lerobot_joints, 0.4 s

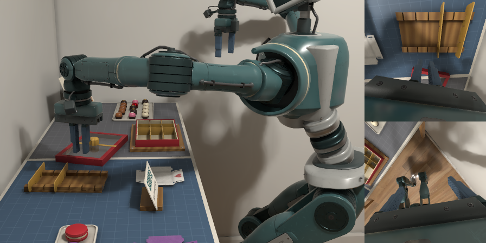R joints 141 53 -111 114 -55 98 -122, 352 -222 249, 0 0 -100, 0 -100 0, 110. L joints 116 67 -120 86 -79 85 -60, 468 448 70, 0 -1 -100, 97 26 -1, 16. Torso joints 259. Base. Camera -235 1248 467, 44 -85 -30, -89 -46 2
{"right_j1.pos": 141.0, "right_j2.pos": 53.0, "right_j3.pos": -110.7, "right_j4.pos": 114.4, "right_j5.pos": -54.6, "right_j6.pos": 97.6, "right_j7.pos": -121.8, "right_grip.pos": 100, "left_j1.pos": 115.8, "left_j2.pos": 67.4, "left_j3.pos": -120.4, "left_j4.pos": 85.7, "left_j5.pos": -79.4, "left_j6.pos": 84.6, "left_j7.pos": -59.9, "left_grip.pos": 14, "t1.pos": 258.7, "forward.pos": 0.0, "left.pos": 0.0, "turn_left.pos": 0.0}

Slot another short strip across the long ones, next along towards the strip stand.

{"right_j1.pos": 141.0, "right_j2.pos": 53.0, "right_j3.pos": -110.7, "right_j4.pos": 114.4, "right_j5.pos": -54.6, "right_j6.pos": 97.6, "right_j7.pos": -121.8, "right_grip.pos": 100, "left_j1.pos": 113.5, "left_j2.pos": 68.7, "left_j3.pos": -119.8, "left_j4.pos": 74.3, "left_j5.pos": -79.8, "left_j6.pos": 84.9, "left_j7.pos": -59.8, "left_grip.pos": 14, "t1.pos": 258.6, "forward.pos": 0.0, "left.pos": 0.0, "turn_left.pos": 0.0}
